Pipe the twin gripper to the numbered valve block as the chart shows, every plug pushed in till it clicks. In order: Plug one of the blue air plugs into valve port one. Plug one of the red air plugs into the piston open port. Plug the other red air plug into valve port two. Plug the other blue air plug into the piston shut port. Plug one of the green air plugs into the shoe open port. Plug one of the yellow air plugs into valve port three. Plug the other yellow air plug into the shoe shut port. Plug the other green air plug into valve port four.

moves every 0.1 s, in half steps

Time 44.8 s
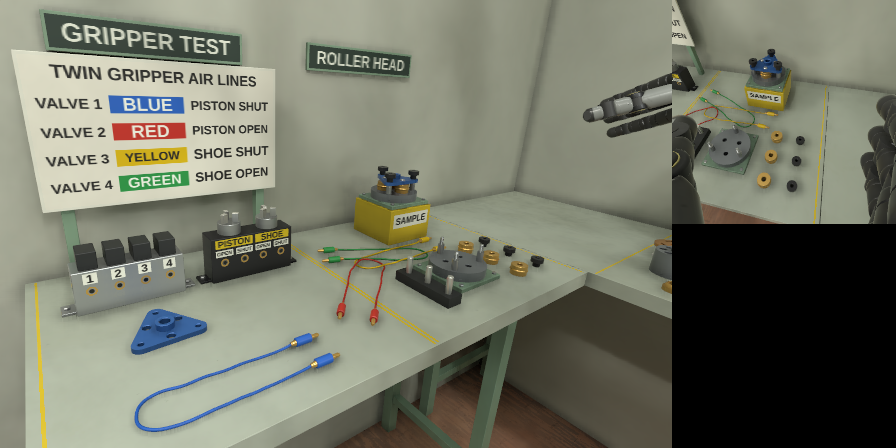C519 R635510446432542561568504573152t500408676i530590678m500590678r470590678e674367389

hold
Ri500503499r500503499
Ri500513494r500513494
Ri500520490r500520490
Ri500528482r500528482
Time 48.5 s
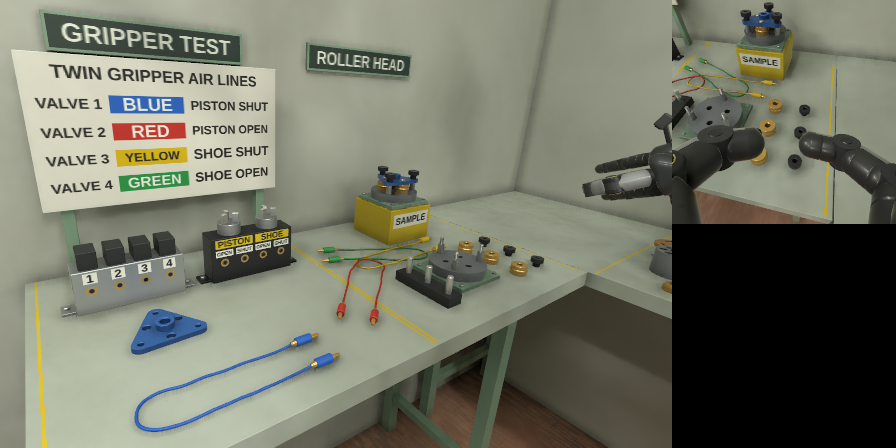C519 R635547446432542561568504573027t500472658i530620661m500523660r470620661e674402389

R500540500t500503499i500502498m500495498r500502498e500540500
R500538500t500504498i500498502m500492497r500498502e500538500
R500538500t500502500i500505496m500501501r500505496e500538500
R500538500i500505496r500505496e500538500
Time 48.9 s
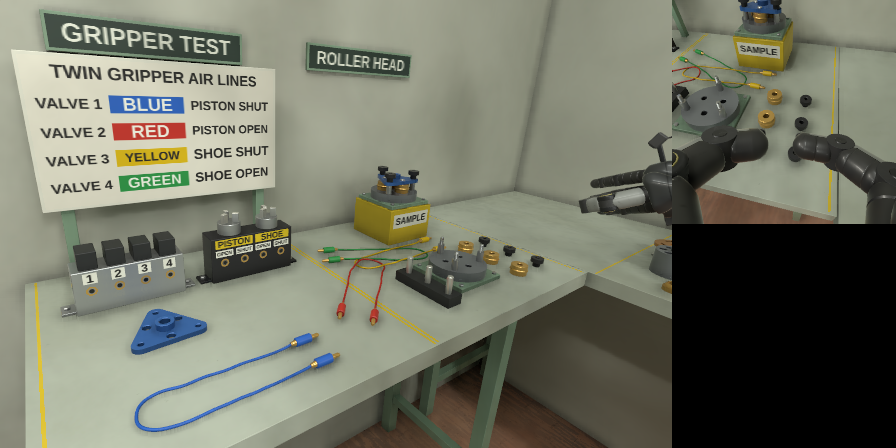C519 R635555446432542561568504573020t500475657i530620661m500519659r470620661e674411389

R500534500e499534497
R500526500i500503497r500503497e497528494
R498514499
hold
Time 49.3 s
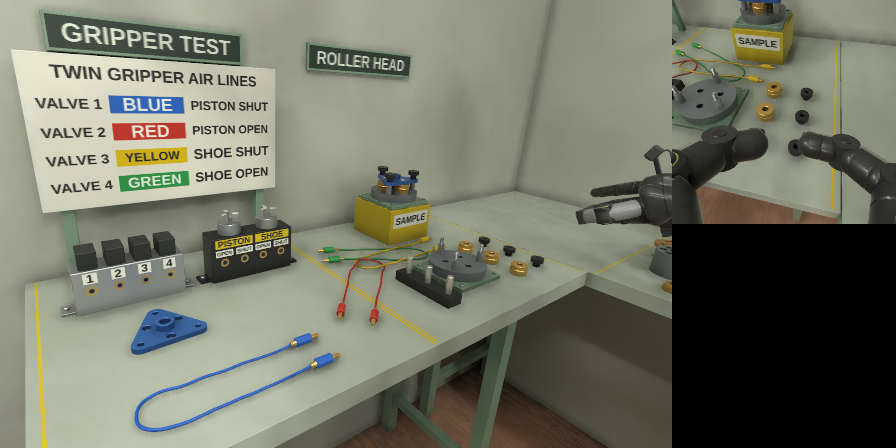C519 R635559446432542561568504573024t500475658i530624657m500522660r470624657e674416388

hold
R501504498
hold
hold
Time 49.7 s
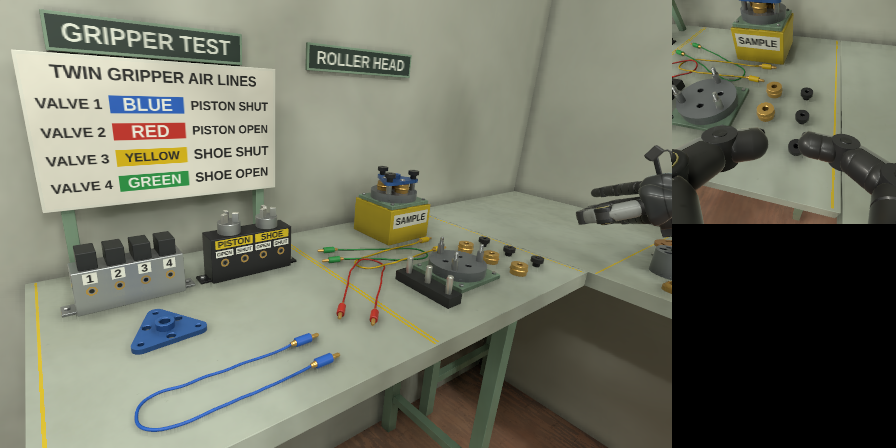C519 R635560446432542561568504573024t500475658i530625657m500522660r470625657e674416389

R472496492499492497500
R440494485497482494500
R414490478494474490500
R406486473495470488500
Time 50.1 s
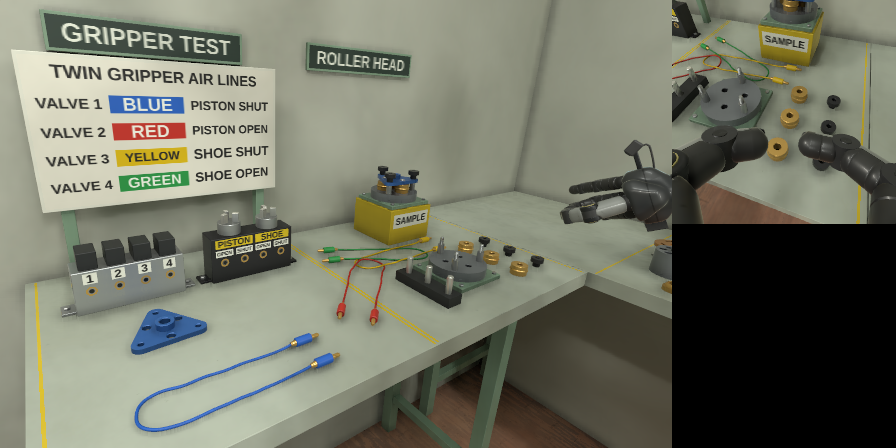C519 R622558442427547550558503581024t500475658i530625657m500522660r470625657e667413390

R400484466494468486500
R396484462495466484500
R395486459495464484500
R398486458495464484500
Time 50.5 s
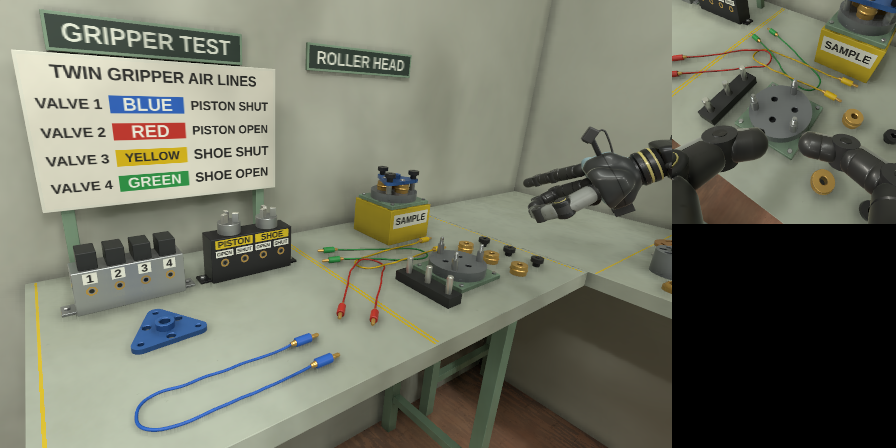C519 R600556434423556530537501593024t500475658i530625657m500522660r470625657e651404392

R403486456496464482500
R402486454499464481500
R401486451499462479500
R401488448499462479500
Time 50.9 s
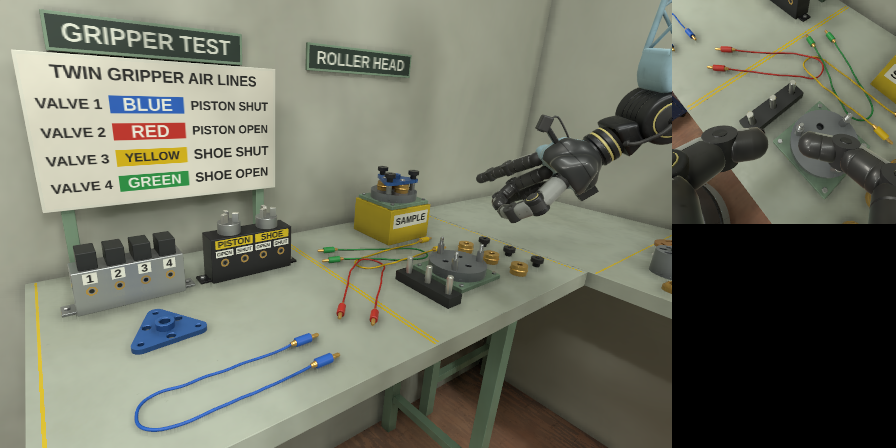C519 R580553424426567510512498599024t500475658i530625657m500522660r470625657e632396390

R401490448502464479500
R402492447505464478500
R403496445506464476500
R403500443506466476500
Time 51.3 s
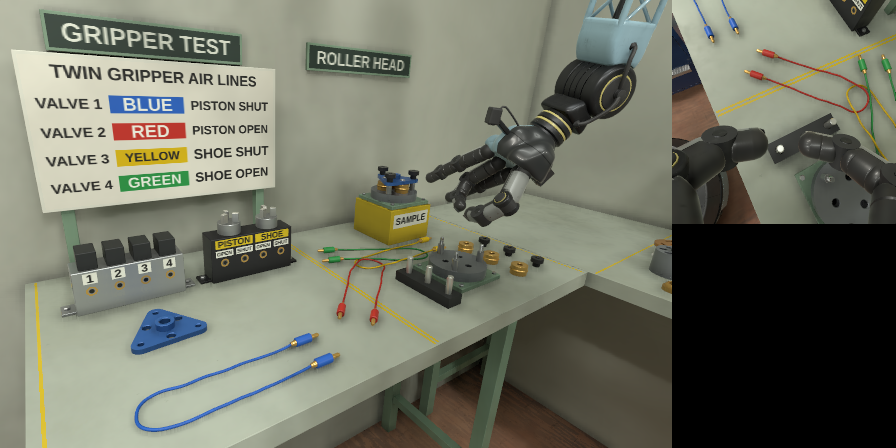C519 R559552413437578495486495599024t500475658i530625657m500522660r470625657e612388385

R403506443508468475500
R404510441510468476500
R405516439512470477500
R407520440515474476500
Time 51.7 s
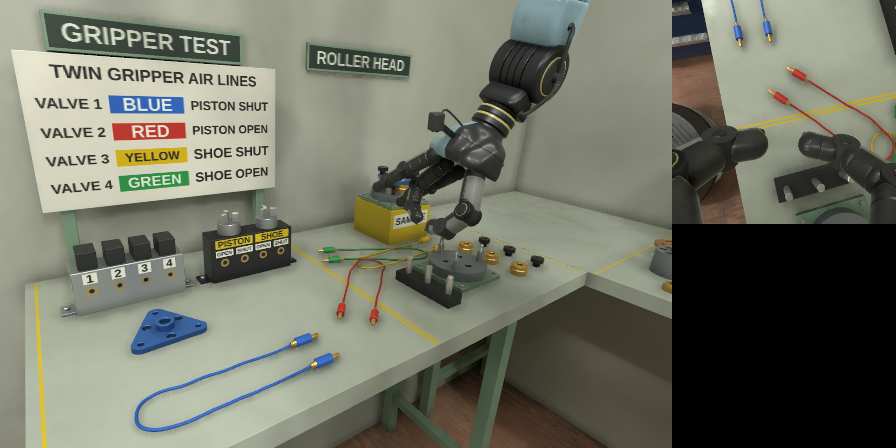C519 R540555400453588489464492593024t500475658i530625657m500522660r470625657e591384378

R410526439516478477500
R411530438516480477500
R415538433518482478500e400512459
R418542432520484479500e403518461
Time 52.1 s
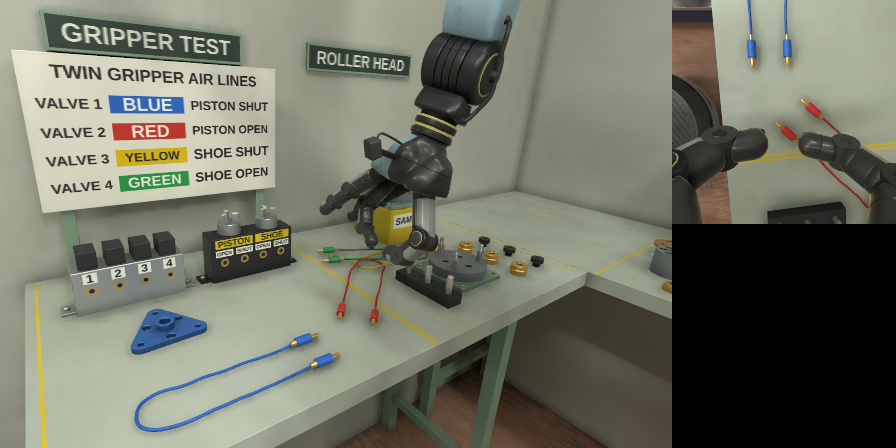C519 R522562388469595495449488585024t500475658i530625657m500522660r470625657e571385370

R424544429520488479500e423526474
R431544426519492481500
R438544425519494481500e451544504
R444544426518496482500e426542482
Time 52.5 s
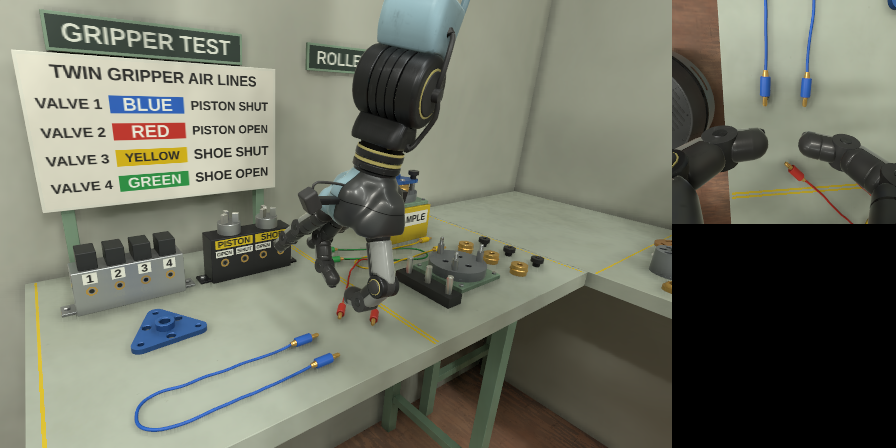C519 R508572373482598506443485580024t500475658i530625657m500522660r470625657e558393368

R452538428517498484500
R469534439515502488500
R485532468
R495538493504500497500
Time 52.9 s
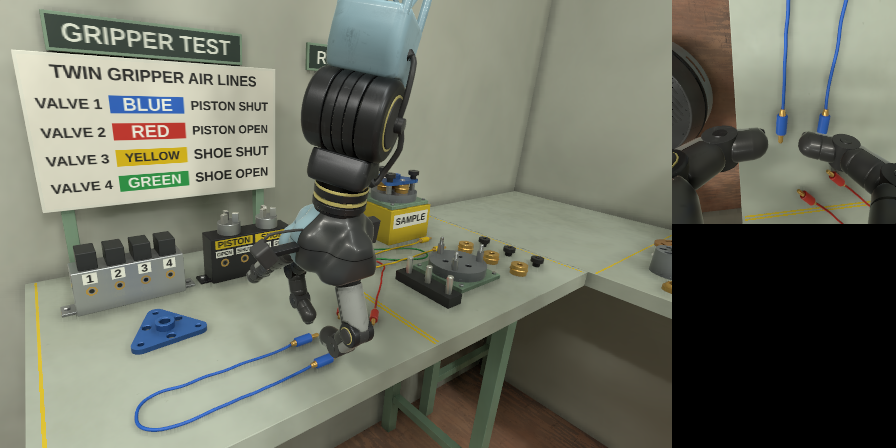C519 R502579363490598514442483580024t500475658i530625657m500522660r470625657e544400363

R498538504
R499530502
R500516500
hold
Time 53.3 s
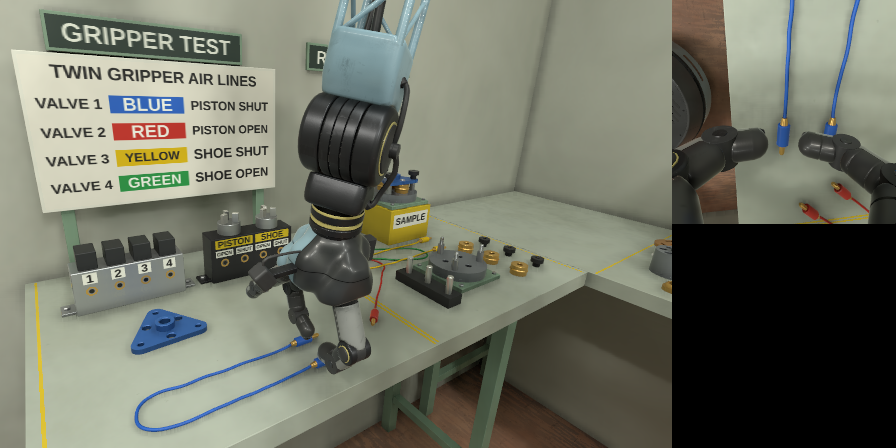C519 R502585363490598514442483579024t500475658i530625657m500522660r470625657e542406365

hold
hold
R501510503499502502500
R501520507
R500528509e503530524
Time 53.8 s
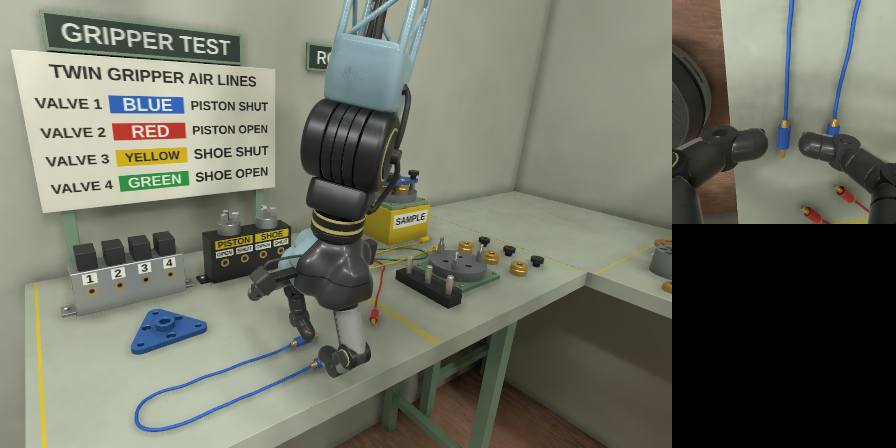C519 R502587364490598514442483580024t500475658i530625657m500522660r470625657e542409367

R498528508500502500500
R498528504
R496524503
R496514500
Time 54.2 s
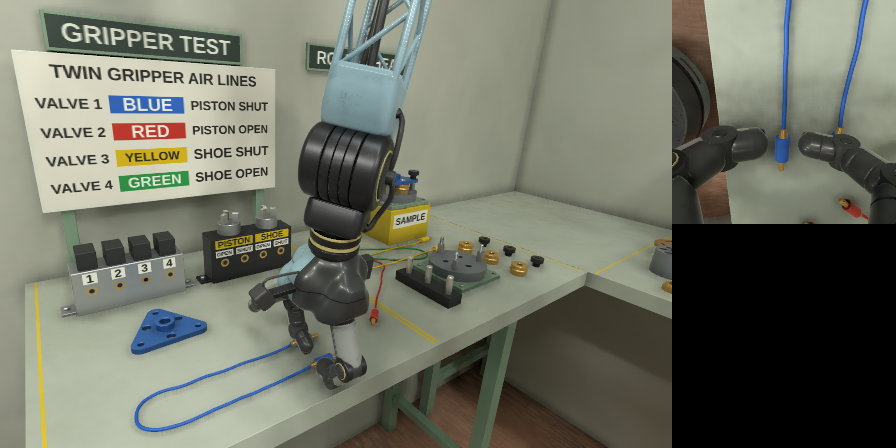C519 R502592365490599514443483580024t500475658i530625657m500522660r470625657e541414370

R498504499
hold
hold
hold
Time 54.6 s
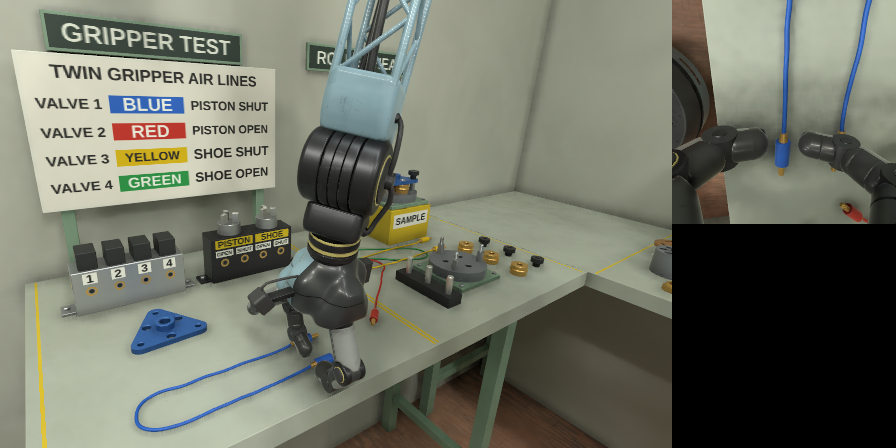C519 R501593365490598514443483580024t500475658i530625657m500522660r470625657e541415371

R499502502
R501502503
R501504503
R504504502
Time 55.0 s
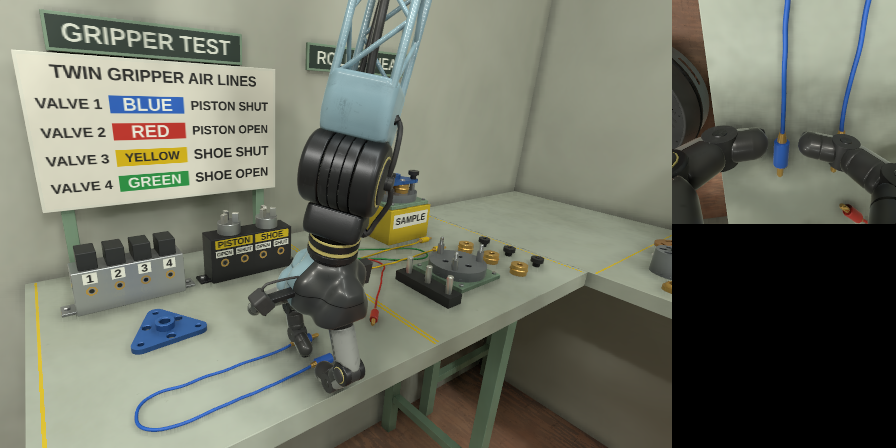C519 R501594365490598514443483580024t500475658i530625657m500522660r470625657e541416371

R502504501
R502504501
R502504501
R500500500
Rt500500501
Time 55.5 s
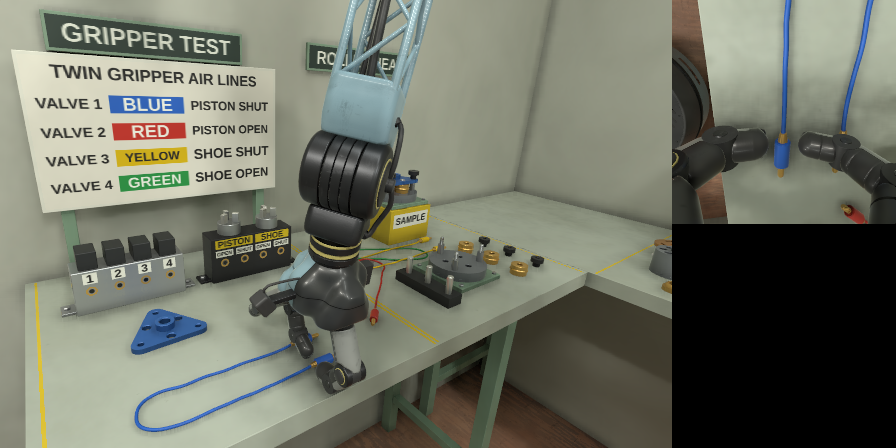C519 R502594365490598514443483580024t500475657i530625657m500522660r470625657e541416371

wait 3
R500500500
hold
hold
R500498500t500502500m500499500
Rt500505500m500495500
hold
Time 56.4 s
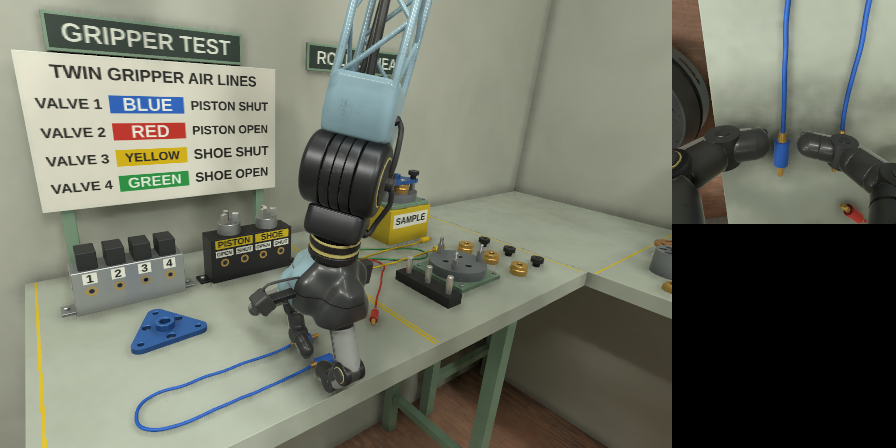C519 R502594365490598514443483580019t500478658i530625657m500520660r470625657e541416371

Rt500504500m500495500
Rt500503500m500495500
Rt500503500m500495500
Rt500503500m500495500
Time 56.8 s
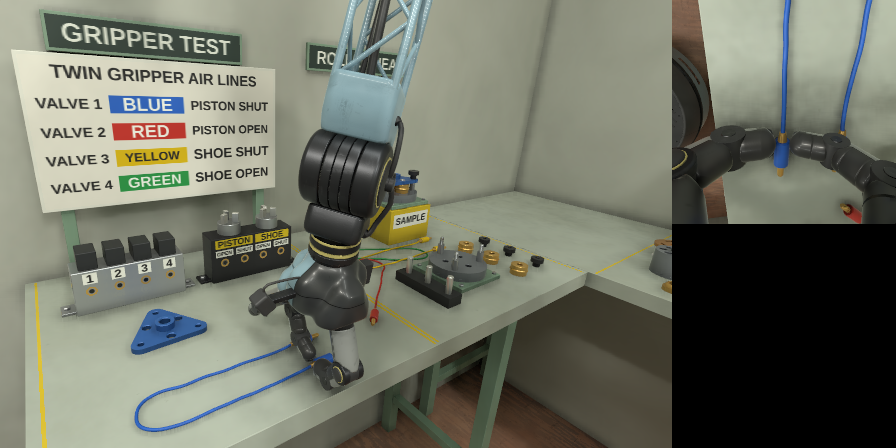C519 R502594365490598514443483580009t500481658i530625657m500514660r470625657e541416371

Rt500504500m500495500
Rt500504500m500495500
Rt500500499m500499500
Rt500504497i500497502m500492495r500497502
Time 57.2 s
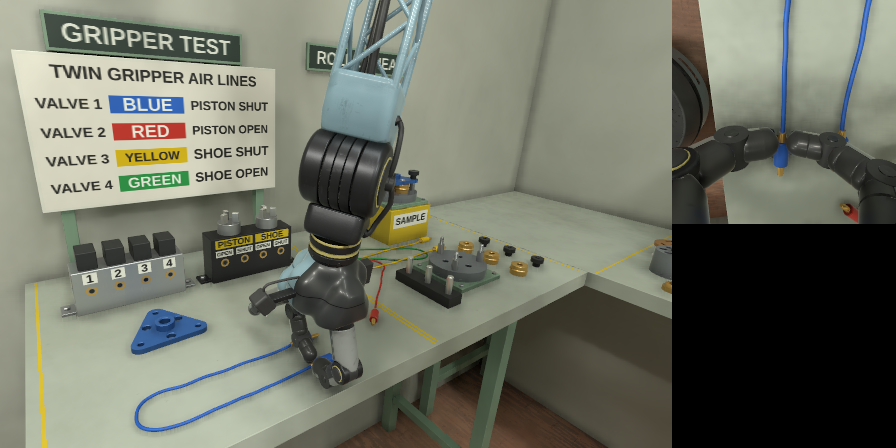C519 R502593365490598514443483580006t500483658i530625657m500512661r470625657e541416371

Rt500509494i500493506m500484489r500493506
Rt500513492i500493506m500478485r500493506
Ri500492506m500480486r500492506
Rt500510494i500492506m500484490r500492506
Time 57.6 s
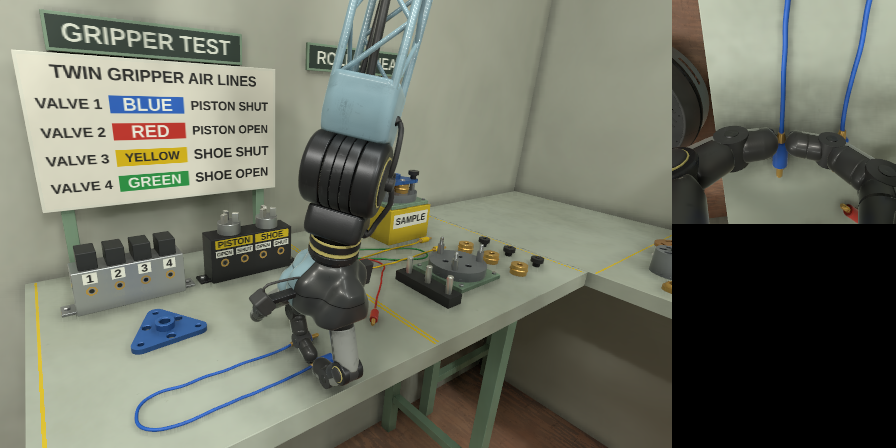C519 R502594365490598514443483580005t500483658i530616664m500511660r470616664e541416371

Rt500507496i500492506m500489494r500492506
R500498500i500492505r500492505
R500494500i500492505r500492505
R500488500i500492505r500492505
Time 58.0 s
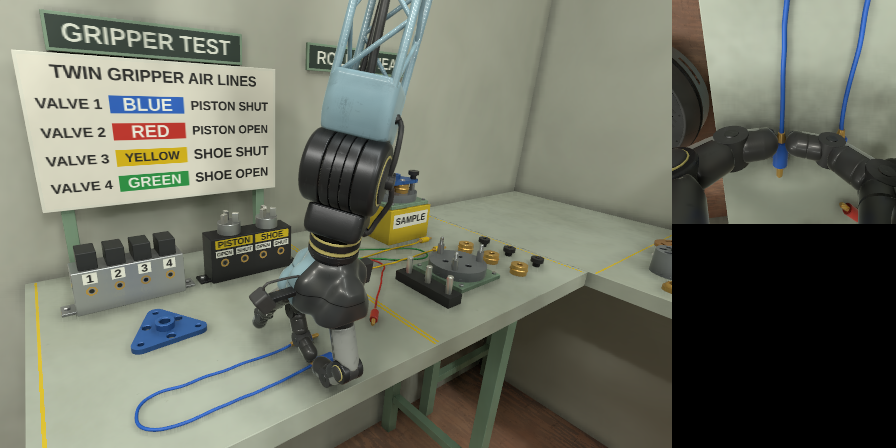C519 R502593365490598514443483580005t500483658i530606670m500511660r470606670e541415371

R500480500i500492505r500492505
R500476500i500492504r500492504
R500482500
Ri500496502r500496502
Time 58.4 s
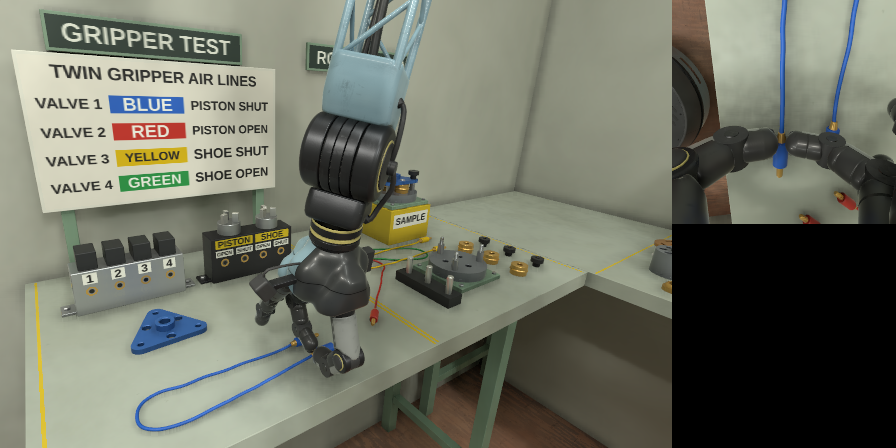C519 R502589365490598514443482580005t500483658i530598675m500511660r470598675e542411369

Ri500496501r500496501
hold
hold
Re492496489
Re480492474
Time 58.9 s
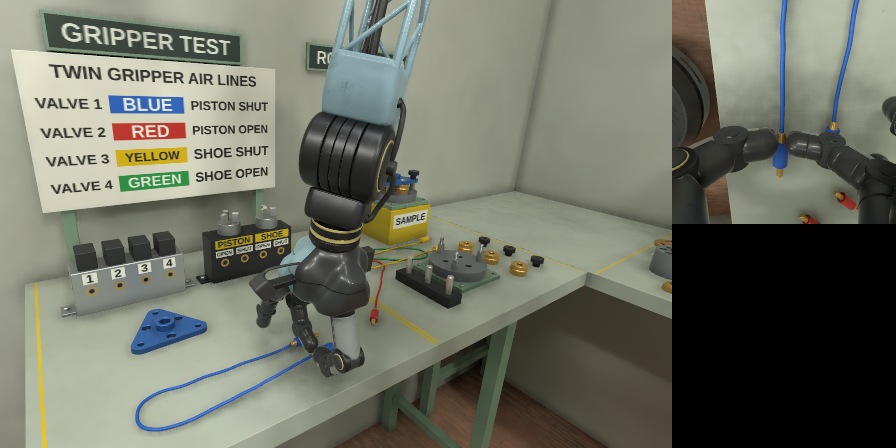C519 R502589366490598514443483580005t500483658i530594676m500511660r470594676e541411368

Re475488466
Re475490466
R502500501e475492466
Re476492467
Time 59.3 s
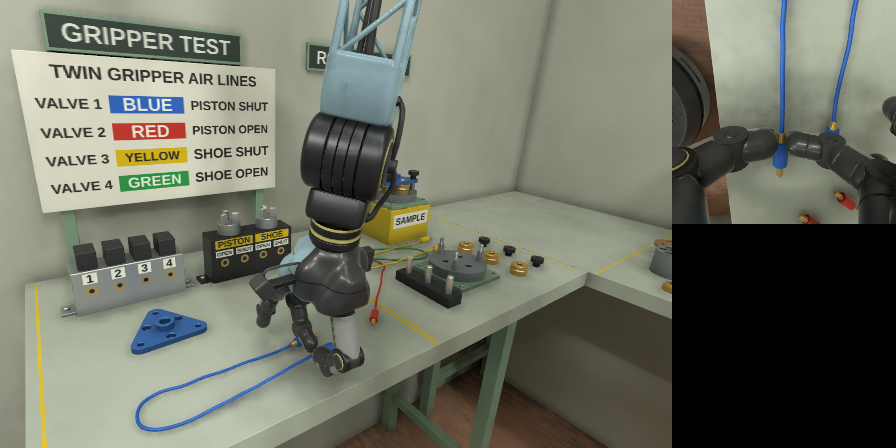C519 R502589366489598514443482580005t500483658i530594676m500511660r470594676e536409361

Re478494468
R496488500500498500500
R490470502501496498500e478468443
R476460503501486498500e467462420
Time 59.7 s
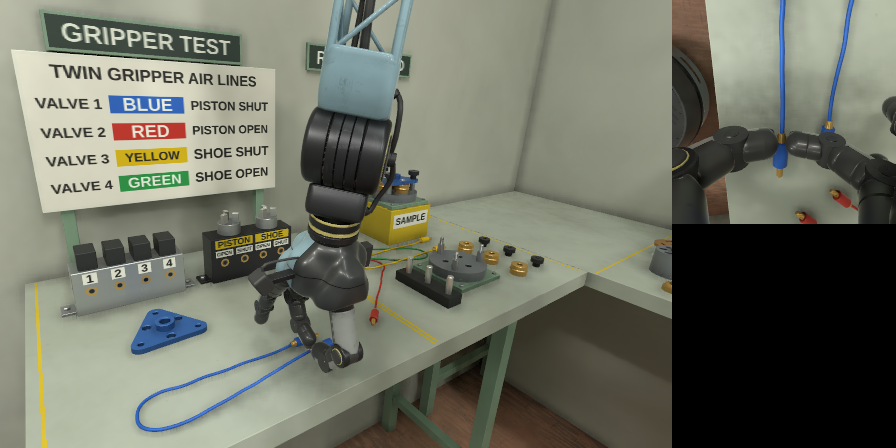C519 R501586366489598514442483580005t500483658i530594676m500511660r470594676e532405354

R453464503500472500500t500508496m500487493e458472408
R434476506502458501500t500507496m500489493e453490412
R418486509502448501500t500508496m500486492e452506423
R408494508502440501500t500510495m500484490e459520445
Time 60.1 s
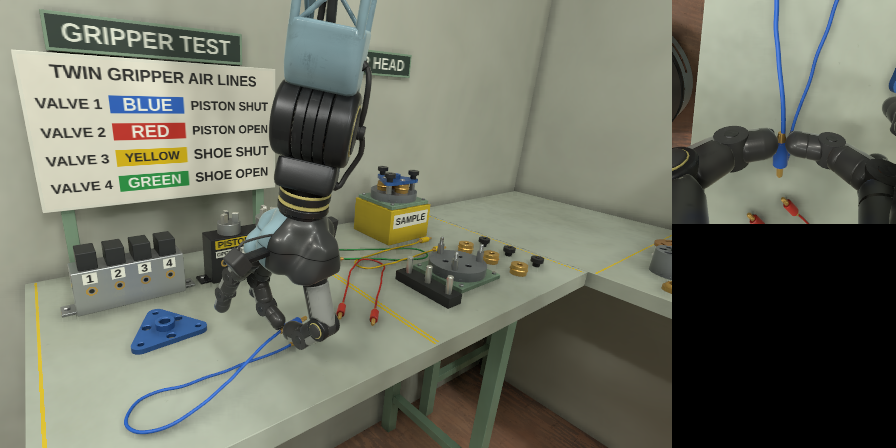C519 R488581367486598511423482561005t500483658i530594676m500511661r470594676e524402337

R398498510500434500500t500511494m500482489e465530464
R394502513502432501500t500512493m500480487e470536480
R397504512501434503500t500514492m500478485e477540497
R398504510500434504500t500514491m500477484e480544508
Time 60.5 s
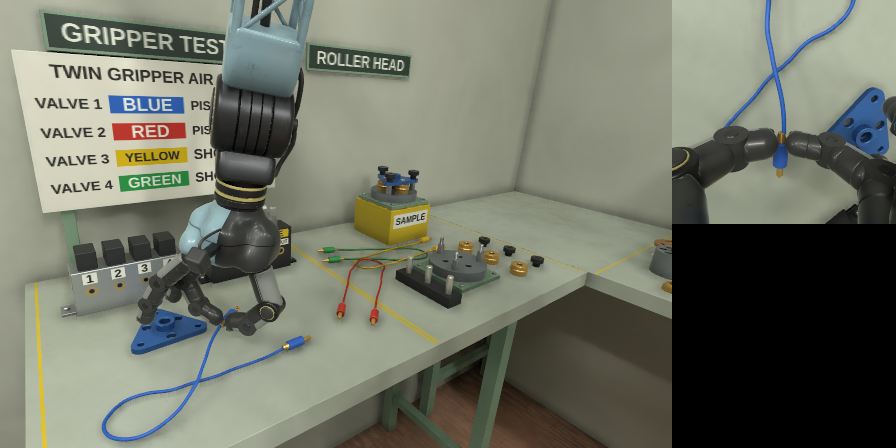C519 R467581369482598504403482518005t500483658i530594676m500511661r470594676e517410331

R397504512500434504500e483546516
R399504513500436504500e483552520
R401504512499436502500
R408504513499440502500
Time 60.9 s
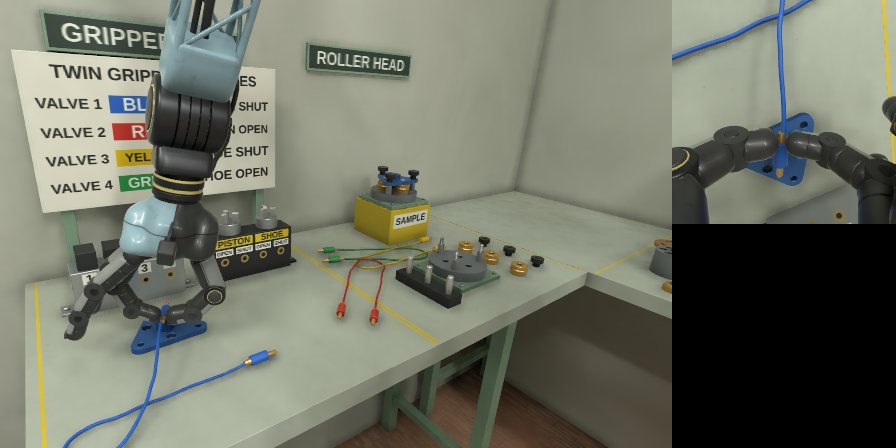C519 R446582371482598494406481472005t500483658i530594676m500511661r470594676e512421333

R417504513498448504500
R425506518498460504500
R431510525498472504500
R439514531501484503500
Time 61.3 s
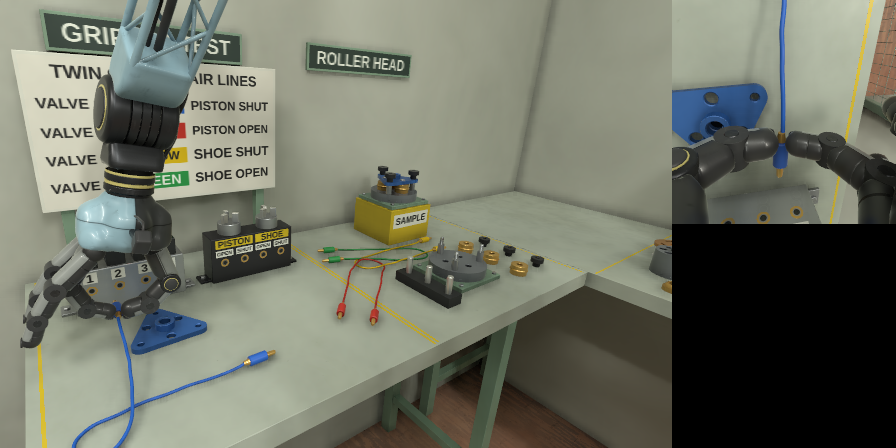C519 R429583374484598488419480444005t500483658i530594676m500511661r470594676e509434337

R455516535
R473510526
R489504512t500513492i500500501m500479486r500500501
R496500503t500510494i500499501m500484489r500499501
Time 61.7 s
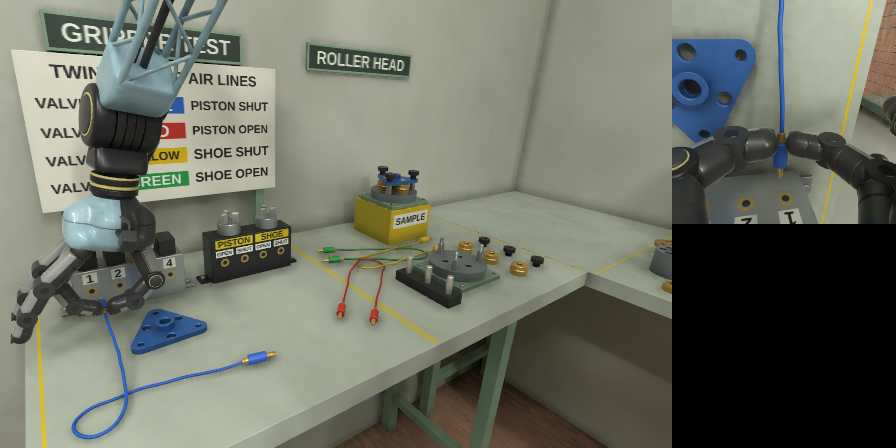C519 R423585380484598488421480442005t500483658i530594676m500511661r470594676e508443339

Rt500507496i500498501m500488493r500498501
R502500501499500502500i500499501r500499501
hold
Ri500501500r500501500
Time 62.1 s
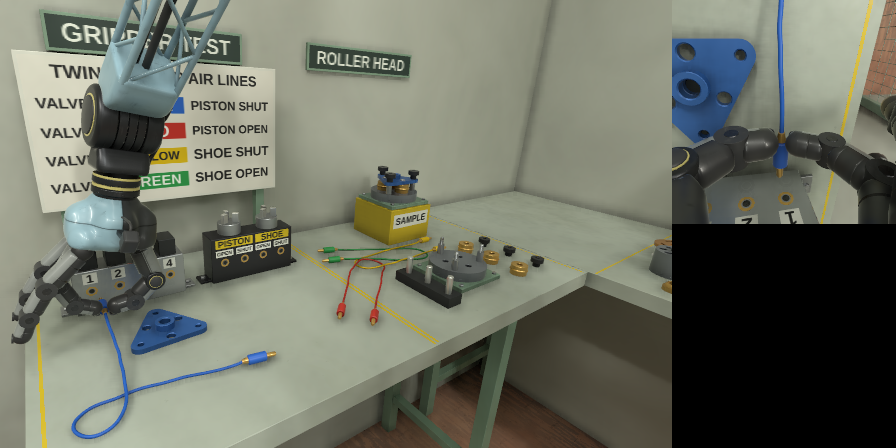C519 R423585380483598488421479442005t500483658i530594677m500511661r470594677e509443340

hold
R495498502
R486496510498502499500
R479494514496502498500
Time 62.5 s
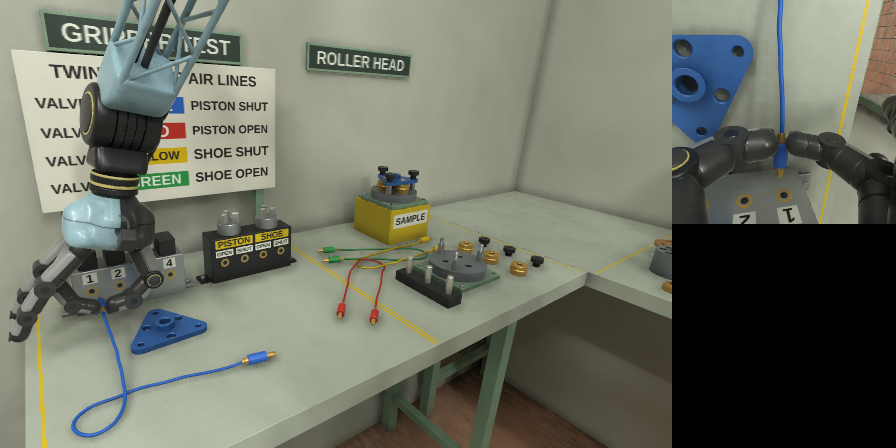C519 R422585380483598487421479443005t500483658i530594677m500511661r470594677e508444340

R477496518496502498500
R481494515498502499500
R488496514
R492496511
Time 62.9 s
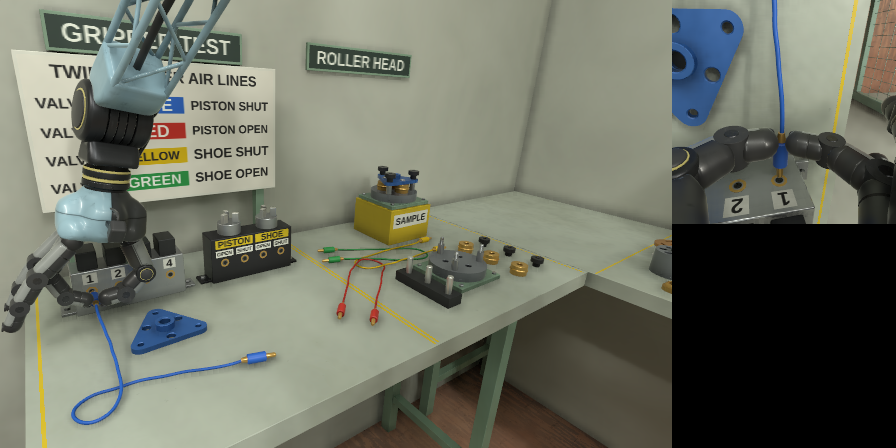C519 R418584383484598486420479444005t500483658i530594677m500511661r470594677e508450342

R495500509
R495504504
R495508504
R495506504
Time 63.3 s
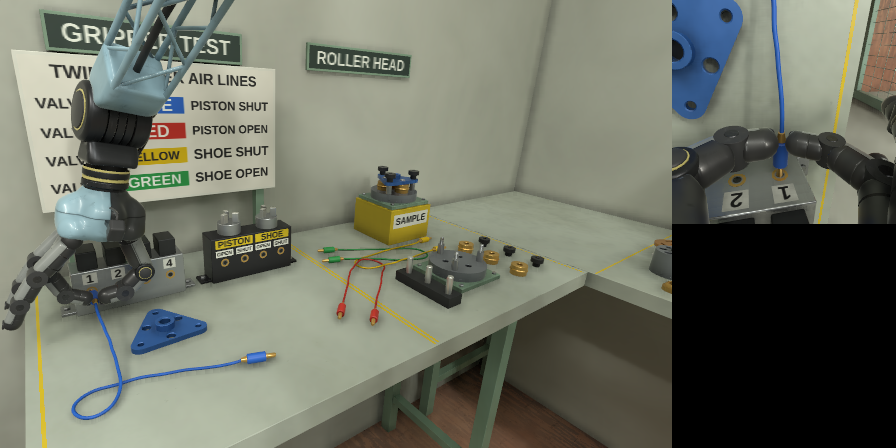C519 R417585385484598486420479444005t500483658i530594677m500511661r470594677e508452342

R495502504
R495498504
R494498508t500508496i500501499m500486491r500501499
R492498511t500509495m500484490
